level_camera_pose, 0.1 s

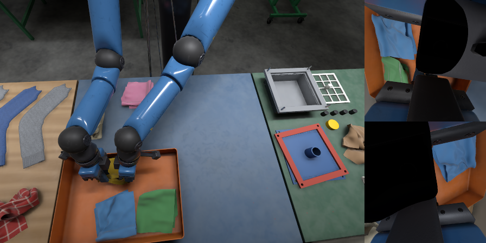R -252 657 43, 8 92 -38, 4 -38 -92, 8. L -162 658 46, -16 91 -38, -4 38 92, 10. Base. Camera 704, 5 92 39, 100 -6 0
R437664261508592462504462408008 L459664262484591462496538592010 B500500500

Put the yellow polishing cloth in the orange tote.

R437666258507591458504458409005 L460666259483589458497542591005
